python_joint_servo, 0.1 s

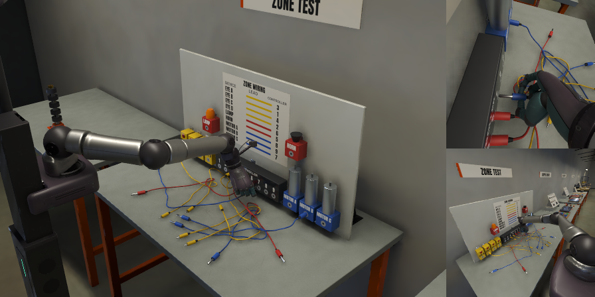R joints 54 92 75 61 70 -73 -50, 666 -318 55, 38 17 -91, -30 -91 -30, 2, tips 14 34 106, 22 57 108, 6 45 62, -10 44 56, -22 42 51. Torso joints 801. Base. Camera -443 -1529 1077, 56 70 -45, 77 -64 -2
arm.servo_j([0.938, 1.601, 1.318, 1.057, 1.218, -1.275, -0.872])
arm.gripper.move(0.002)
arm.move_thumb(0.014, 0.034, 0.106)
arm.move_index(0.022, 0.057, 0.108)
arm.move_middle(0.006, 0.045, 0.062)
arm.move_ring(-0.010, 0.044, 0.056)
arm.move_little(-0.022, 0.042, 0.051)
torso.move(0.801)
base.move(0.000, 0.000, 0.000)

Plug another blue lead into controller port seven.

arm.servo_j([0.922, 1.605, 1.320, 1.028, 1.221, -1.271, -0.885])
arm.gripper.move(0.000)
arm.move_thumb(0.017, 0.043, 0.101)
arm.move_index(0.021, 0.046, 0.102)
arm.move_ring(-0.011, 0.044, 0.056)
arm.move_little(-0.021, 0.042, 0.051)
